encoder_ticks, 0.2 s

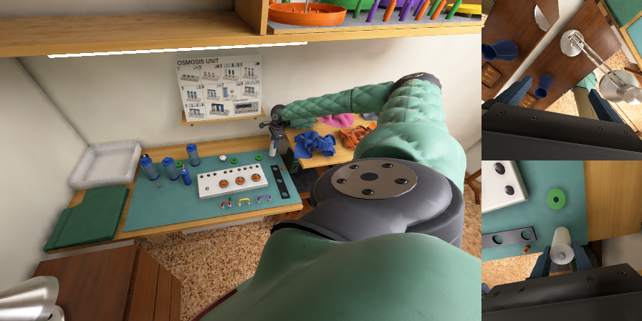R joints 58 85 -88 93 -95 60 -51, 579 -755 122, 0 -1 -100, 87 -50 0, 39. L joints 26 105 -20 134 104 -85 37, 471 493 514, 0 0 -100, 0 -100 0, 110. Torso joints 916. Base. Head -43 46. Camera 118 -57 836, 50 -47 -73, -68 -73 0
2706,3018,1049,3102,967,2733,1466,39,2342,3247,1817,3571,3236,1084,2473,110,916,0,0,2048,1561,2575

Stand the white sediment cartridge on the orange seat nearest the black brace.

2706,3036,1059,3174,940,2749,1555,29,2342,3247,1817,3570,3236,1084,2472,110,916,0,0,2048,1563,2574
